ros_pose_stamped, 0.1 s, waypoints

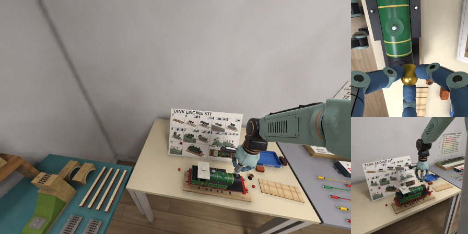R 406 -9 170, 3 -1 -100, 83 -56 3, 17, tips 0 -16 146, 14 8 146, -14 8 146. Base. Camera 58 224 716, 77 12 -63, 16 -99 0
pose: {position: {x: 0.4056, y: -0.0089, z: 0.1700}, orientation: {x: 0.882, y: 0.471, z: 0.012, w: 0.010}}
gripper: {position: 0.0166}
thumb: {thumb_x: 0.0000, thumb_y: -0.0163, thumb_z: 0.1460}
index: {index_x: 0.0142, index_y: 0.0081, index_z: 0.1463}
middle: {middle_x: -0.0140, middle_y: 0.0082, middle_z: 0.1461}
base: {forward: 0.0000, left: 0.0000, turn_left: 0.000}

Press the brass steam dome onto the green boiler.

pose: {position: {x: 0.3899, y: 0.0408, z: 0.1612}, orientation: {x: 0.866, y: 0.500, z: 0.015, w: 0.005}}
gripper: {position: 0.0026}
thumb: {thumb_x: 0.0000, thumb_y: -0.0067, thumb_z: 0.1417}
index: {index_x: 0.0013, index_y: 0.0005, index_z: 0.1392}
middle: {middle_x: -0.0016, middle_y: 0.0005, middle_z: 0.1392}
base: {forward: 0.0001, left: 0.0000, turn_left: 0.000}
